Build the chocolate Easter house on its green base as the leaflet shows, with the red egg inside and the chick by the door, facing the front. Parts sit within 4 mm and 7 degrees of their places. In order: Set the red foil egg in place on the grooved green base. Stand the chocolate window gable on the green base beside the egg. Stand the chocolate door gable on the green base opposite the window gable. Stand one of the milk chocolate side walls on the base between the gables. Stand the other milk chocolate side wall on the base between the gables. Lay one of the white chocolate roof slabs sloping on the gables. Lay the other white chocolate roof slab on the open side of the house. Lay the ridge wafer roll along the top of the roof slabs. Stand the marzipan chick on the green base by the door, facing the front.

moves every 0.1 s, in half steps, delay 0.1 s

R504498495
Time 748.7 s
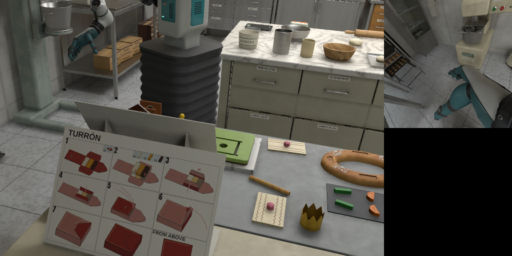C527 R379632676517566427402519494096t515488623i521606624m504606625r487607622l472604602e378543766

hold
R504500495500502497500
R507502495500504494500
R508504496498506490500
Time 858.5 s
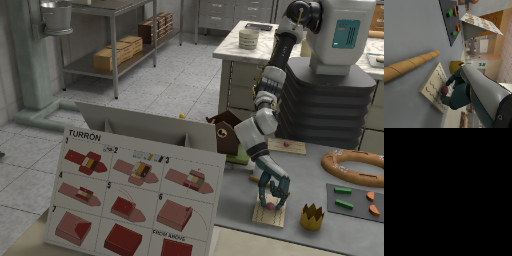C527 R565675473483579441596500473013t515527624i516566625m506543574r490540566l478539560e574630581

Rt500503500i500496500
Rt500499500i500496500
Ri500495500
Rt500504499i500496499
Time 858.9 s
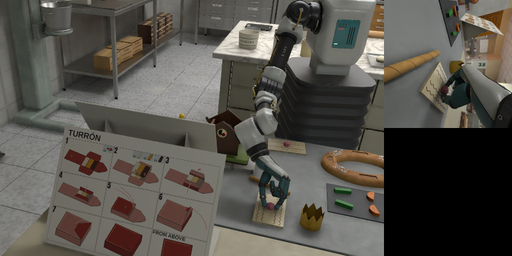C527 R564675473483579441596500473010t515528624i516562626m506543574r490540566l478539560e574630581

Rt501512497i502490496m500500498r500500497l501500498
Rt501516496i502488495m500500497
Rr500500497l501500497
Ri502487496m500500497r500500497l501500497
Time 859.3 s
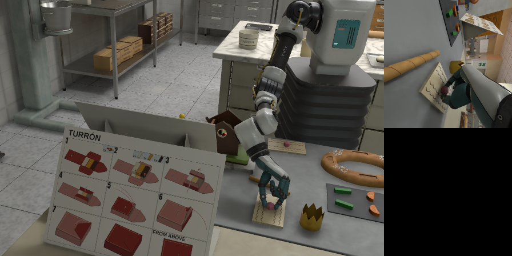C527 R564675473483579441596500473008t515529624i516560625m506543572r490540564l479539558e574630581

Rt501514496m500500497r500500497
Rt501515496m500500497r500500497l500500498
Ri502486495m500500497r500500497l500500498
R502494501t501516496m500500497l500500498
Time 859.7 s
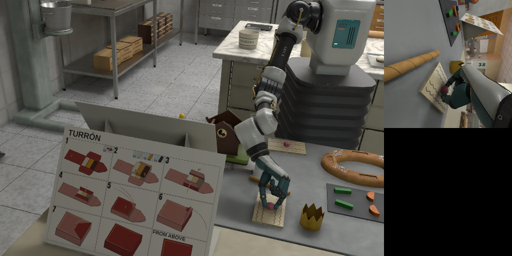C527 R564675473483579441596500473007t515529624i516560625m506544569r490540561l479539555e574630581

R502482501i502485494m500500497r500501497l500501498
R503466503t501516495m500500497l500501498
R502446510502498504500i502484494m500500497
R500434521502496510500t502517494m500501498r500501499l500501499
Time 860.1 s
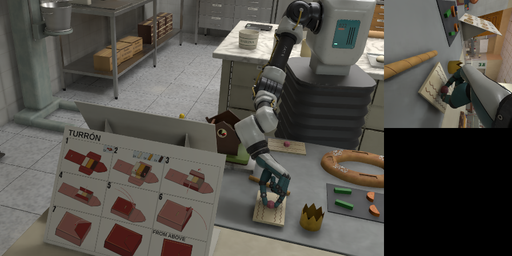C527 R565671474483579441596500473007t515530624i516560625m506544565r490541557l479540552e573630582

R499430536503492518500t502519494i503483493m500501498l500501499
R498434548505488525500r499501499
R498434556508486531500r499501499l500501499
R498432558507484532500
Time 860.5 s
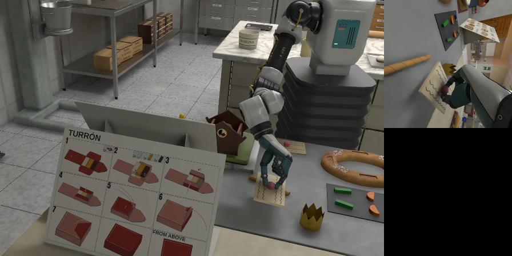C527 R564657481475577442597515480007t516530624i516560625m506545563r490542557l478541551e571632586

R497432560506484534500
R497436560506486534500
R497442553504488529500
R499450544503488524500
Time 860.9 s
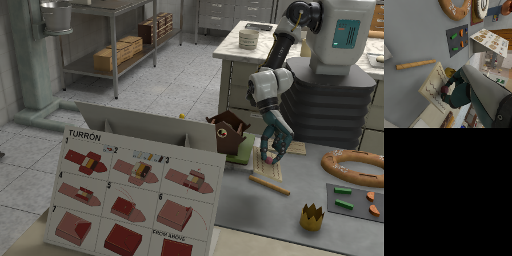C527 R562644494464572441592539491007t516530624i516560625m506545563r490542556l478542551e570634590

R500464531503492518500
R499476520501496511500
R502488510
hold
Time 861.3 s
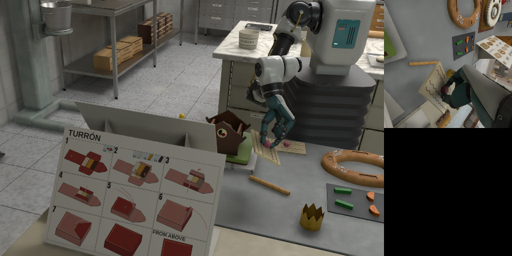C527 R561637499459569440587549496007t516530624i516560625m506545563r490542556l478542551e569634590

hold
hold
B500501499
B496506490
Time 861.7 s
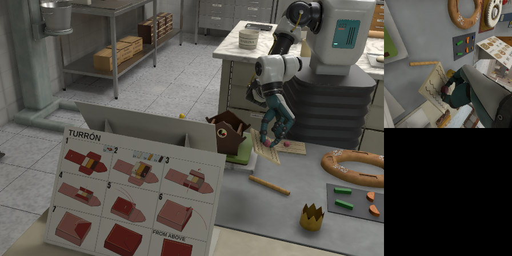C527 R561637499459569440587549496007t516530624i516560625m506545563r490542556l478542551e570634590

B489514474
B482524456
R509488511499498502500 B478531444
B476535438
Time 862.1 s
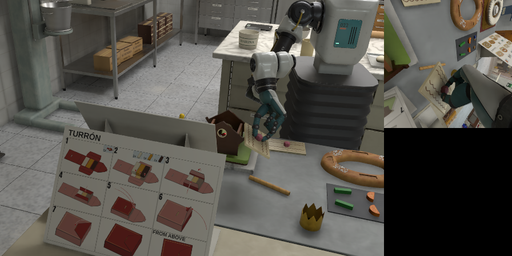C527 R556637517452569445586549486007t516530624i516560625m506545563r490542556l478542551e575634606

B476535439
B480529450
B486520463
B493510481
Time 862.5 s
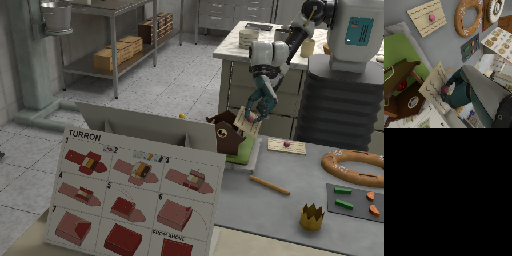C527 R554636541444568452583549473007t516530624i516560625m506545563r490542556l478542551e583634625

hold
hold
hold
R507494504
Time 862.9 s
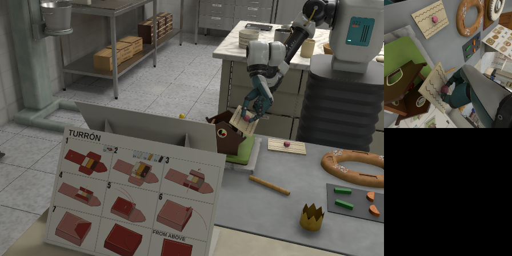C527 R551638541444569453583549473007t516530624i516560625m506545563r490542556l478542551e584634626

hold
Rt500519494i503483494r500501500
hold
hold
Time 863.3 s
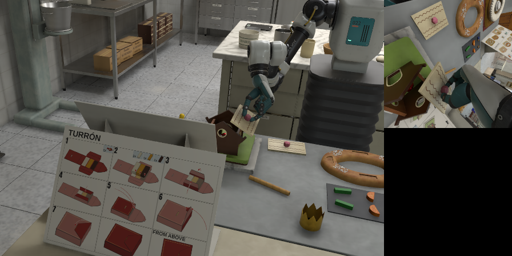C527 R552637541444569453583549473007t515530624i516561625m506545563r490543556l478542551e584634626

hold
hold
R497490510502498504500
R490486521504496508500
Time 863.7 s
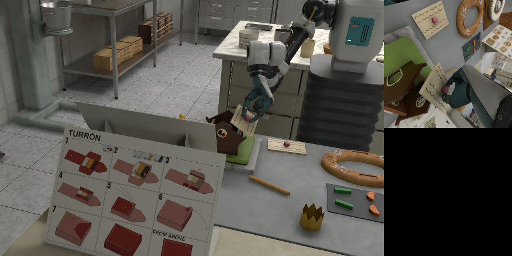C527 R551637542444568453583550474007t514531624i516561625m506545563r490543556l478542551e584634627

R480490533502494513500
R475498536504494514500
R481506526502496510500
R494512510t502518494i503482493
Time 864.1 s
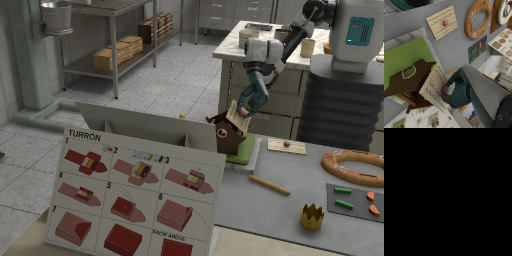C527 R546637548440565453579557478007t514531624i516561625m506545563r490543556l478542551e579633633

R503510503
hold
hold
hold
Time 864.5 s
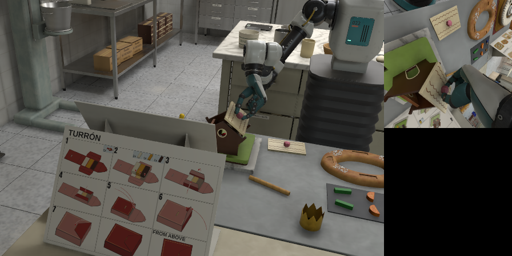C527 R547639548440565453579557478007t514531624i516561625m506545563r490543556l478542551e579634634

hold
R502498501
R502502501500502500500
R503504503498504499500
R504506501
R503506500500502497500
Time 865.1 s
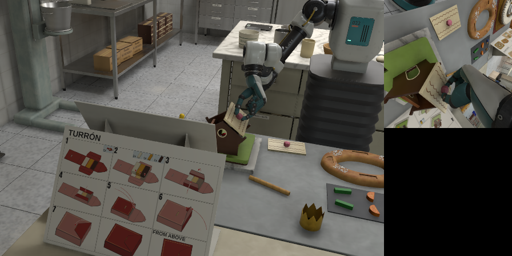C527 R546640548440565453579556476007t514531624i516561625m506545563r490543556l478542551e580634635

R503506500500502497500t503518494
R502506501
R503508503
R503506503
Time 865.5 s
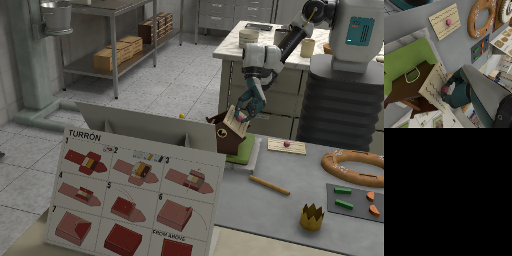C527 R546642548440566454580555475007t515531624i516561625m506545563r490543556l478542551e580635636

R504506501
R503504500
hold
hold
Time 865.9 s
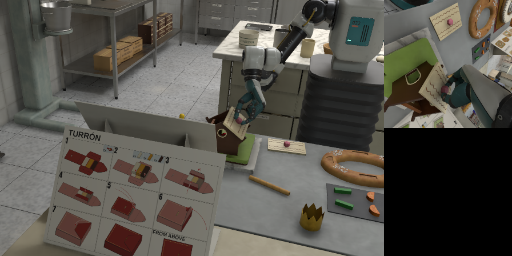C527 R546644548440565454580555475007t515531624i516561625m506545563r490543556l478542551e580635637

R503496500
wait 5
Rt502512496i502488496
Rt500503499i500497499
Rt500498500i500502500
R502498501t500497500i500504500
Rt500494500i500507500m500500501r500500501l500500501
Rt500492500i499509500m500499505r500499502l500498504
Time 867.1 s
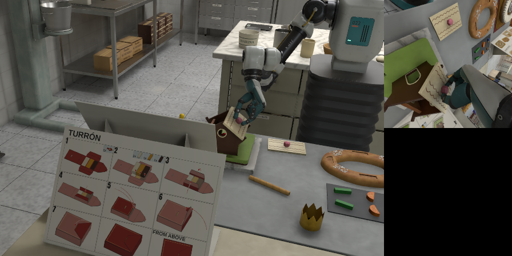C527 R546644548440566454580555475012t515528624i516564625m506545563r490543556l478542551e580635637

Rm500498507r500498506l500499503
Rm500498508r500499504l501499504
R504494501i500501500m500500506
R509486502m500501504r500498503l501498504
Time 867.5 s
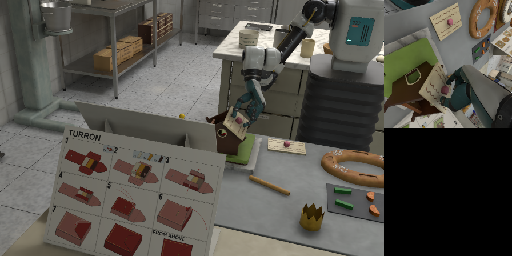C527 R546644548440566454580555475021t514521624i515572625m506542571r490541561l478541555e580635637

R517478504t500501500r500498504
R523470507m500500502l501499503
R526466506r500500502
R522472505r500501501l500500501
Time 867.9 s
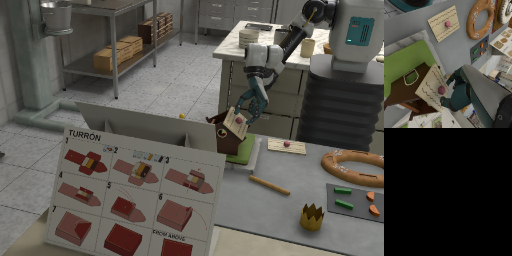C527 R550639549440565454580555475021t515521624i515572625m507543574r490539565l479539559e581635635

R513482503r500501501
R506490502
hold
hold
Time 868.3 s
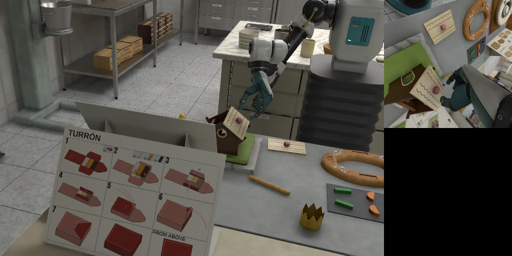C527 R552636550440565454580555475021t515521624i515572625m507543574r490540566l478539559e581635635

R512500502501496498500t500499500i500501500
R520502504501490496500
R533506510503482490500
R544512513504476485500
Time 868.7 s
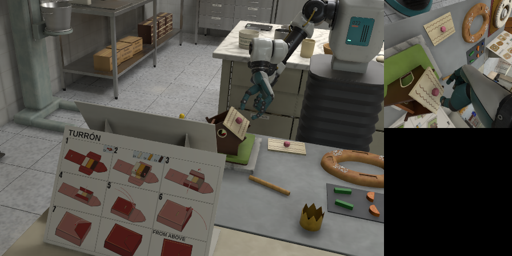C527 R554637550444567451582553480022t515521624i515573625m507543574r490540566l478539559e580635636

R553520518504470483500
R559526521504468480500
R560530525505468475500
R563536527503470474500
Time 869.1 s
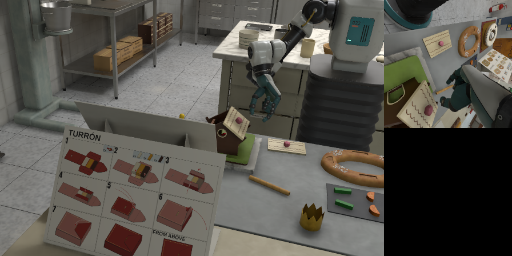C527 R566643554465575444591542500022t515520624i515573625m507543574r490540566l478539559e576634644

R564544533502472473500
R567552538502472470500
R568558544501474467500
R565562544500478469500
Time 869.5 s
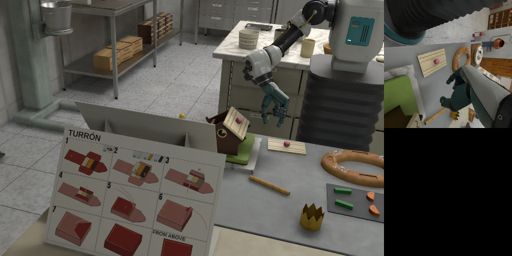C527 R581653561493580441595523520022t515520624i515573625m507543574r490540566l478539559e574633656

R560560540500480472500
R553552537501484474500
R539534525501490480500
R524520515500494487500
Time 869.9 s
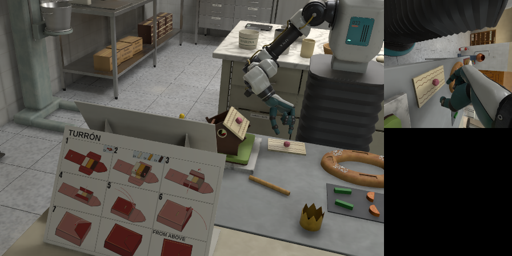C527 R593665569516579441595504532022t515520624i515573625m507543574r490540566l478539559e577635664

R512508508
hold
R501498498
hold
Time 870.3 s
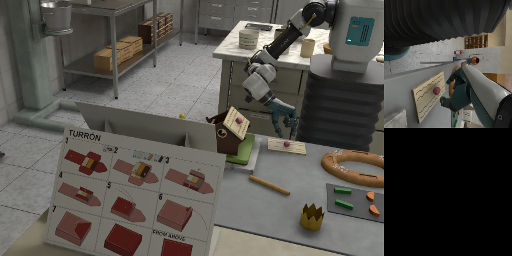C527 R595667571521579442594500534022t515520624i515573625m507543574r490540566l478539559e577635664

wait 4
R501498498
hold
R501498498
R501498498
hold
R501500498
R503506497
R504516493
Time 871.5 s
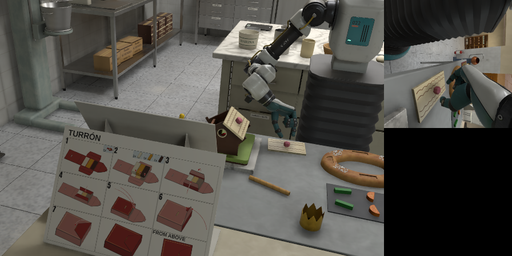C527 R595668570521579442594500534022t515520624i515573625m507543574r490540566l478539559e578636664

R506524490
R505528488503500500500
R505524491
R504516493500500500500
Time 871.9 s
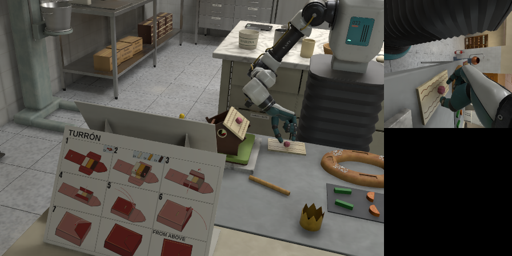C527 R596673568521579443594500534022t515520624i515573625m507543574r490540566l478539559e583640660

R503506497
hold
hold
Rt501504500i500496500
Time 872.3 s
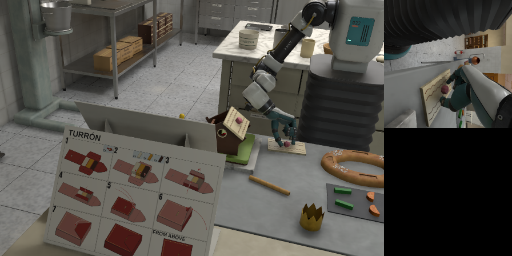C527 R596675568521579442594500534022t515520624i515573625m507543574r490540566l478539559e584640660

hold
hold
R503498500t500503500i500496500
Ri500496500
Rt500502500i500496500
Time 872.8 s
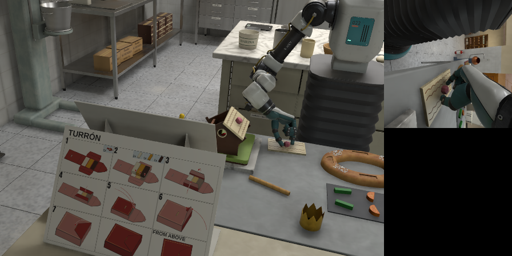C527 R596675568521579442594500534015t515525624i515568625m507543574r490540566l478539559e584640660

Rt500503500i500496500
Ri500496500
Rt500503500i500496500
Rt499503500i500496500
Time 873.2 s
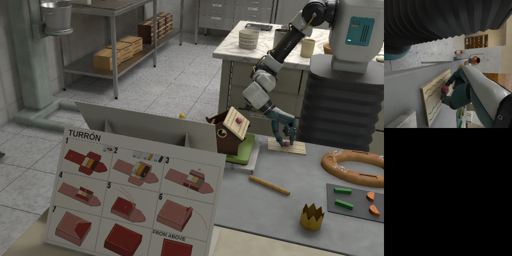C527 R596675568521579442594500534010t515528624i516563625m507543574r490540566l478539559e584640660

Ri499500500
Rt500501500i500497499
Rt501509498i502489497m500500498r500500498l501501499
Rt502516495i503482494m500500497r500500497l501500497
Rt502519494i503481493m500500497
Rt502519494i503481493m500500497r500500497l501500497
Rm500500497r500500497
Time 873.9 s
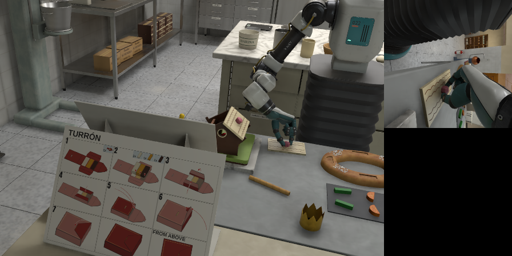C527 R596675568521579442594500534007t515530624i516560625m507543572r490540563l479539557e584640660

Rm500500497l501501498
Rm500500497r500500497l500500498
R501496498
R501484498t502519494m500500497r500501497l500500498
R501468498
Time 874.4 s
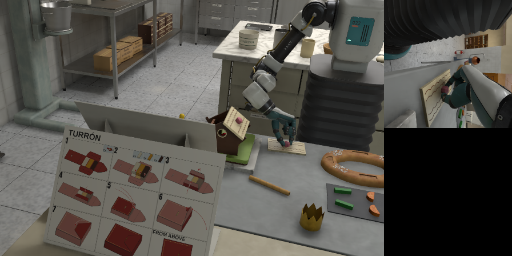C527 R596675568521579442594500534007t515530624i516560625m507543567r490540559l479539554e584640660

R498448499502502501500m500500497r500501498l500501498
R496432499503506500500
R484418497504514498500
R474410494507520498500m500501498r499501499l500501499
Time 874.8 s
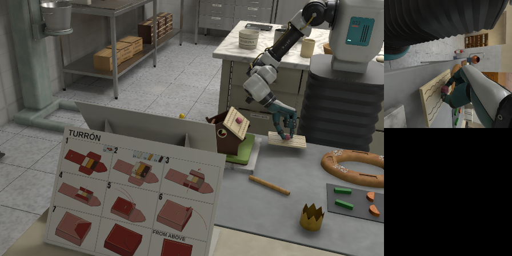C527 R595663568519580443595499530007t515530624i516560625m507544564r490541557l479540552e575634661

R467404493508524496500
R465398492508526496500
R464398490508528496500r500502499l500501500
R464398490510528495500
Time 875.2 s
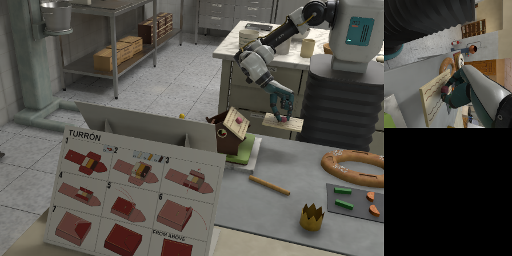C527 R587643566510583445599496513007t515530624i516560625m507545563r490542556l478541551e559616664

R461406488510530495500
R456416487510532495500
R455438488511534493500
R452458488509534492500
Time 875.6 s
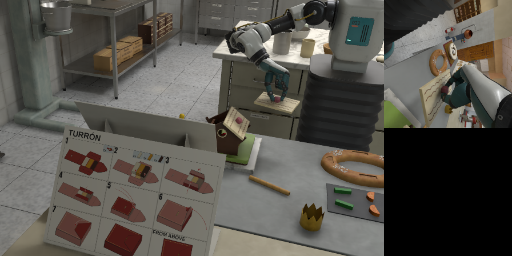C527 R577625564501587450599492489007t515530624i516560625m507545563r490543556l478542551e550599665

R452476486509534492500
R452488486509534492500
R452494486508536491500
R451496487508536491500
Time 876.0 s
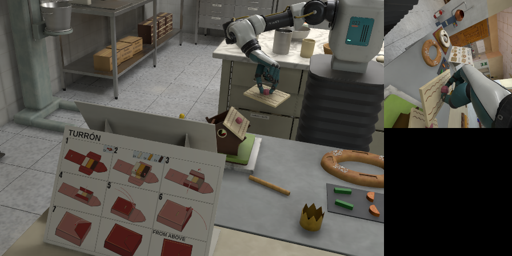C527 R566621562495590457592488464007t515530624i516560625m507545563r490543556l478542551e549594667

R451496487506534490500
R452496488505534491500
R449496489505536491500
R451496487505534488500
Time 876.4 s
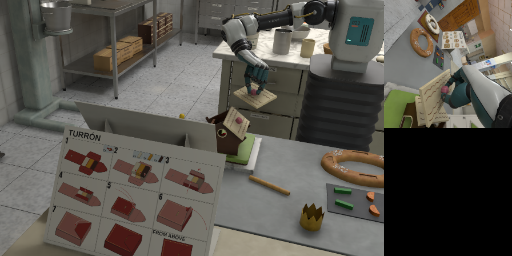C527 R554621560492593463579483441007t515530624i516560625m507545563r490543556l478542551e548591668

R451500487505534488500
R449502486502534488500
R449506486502534488500
R449512489502536488500
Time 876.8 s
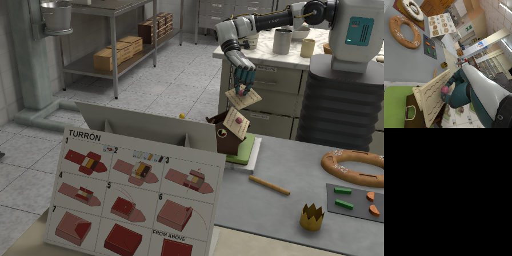C527 R543622558492594468560479423007t515530624i516560625m507545563r490543556l478542551e549594667

R449518489502534488500
R449524489499534489500
R451526487498534487500
R451530490498532490500
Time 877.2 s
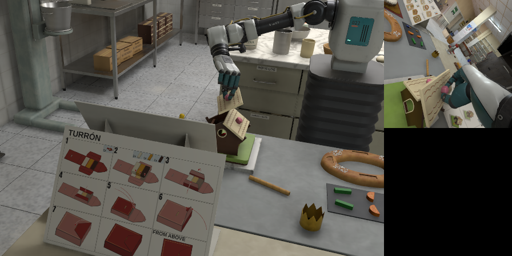C527 R532627555493595470536474410007t515530624i516560625m507545563r490543556l478542551e551600665

R460534492496528492500
R471538494498522493500
R485532496500512497500
R497522497500504500500
